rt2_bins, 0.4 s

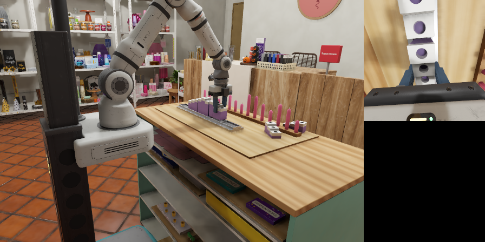R 556 -41 79, 0 0 -100, 100 -5 0, 40. Base. Camera -263 -933 409, 53 79 -31, 83 -55 1

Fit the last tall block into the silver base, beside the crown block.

0 128 131 123 128 128 128 255 128 128 128
